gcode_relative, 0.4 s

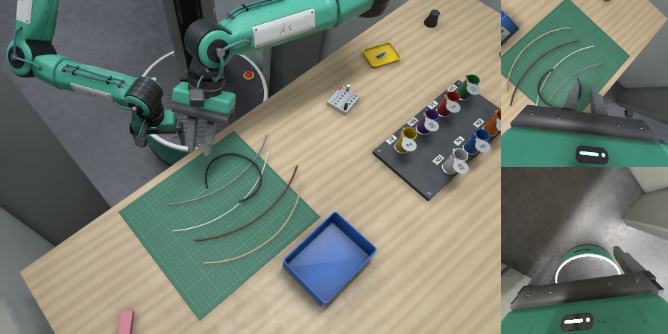R 498 -57 671, 0 0 -100, 0 -100 0, 110. L 700 91 960, 48 -17 -86, -33 -95 1, 22. Camera 1139 184 1668, -48 1 -88, 4 100 -1

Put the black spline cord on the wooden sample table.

T2 G91 G1 X0.6 Y-0.1 Z15.5
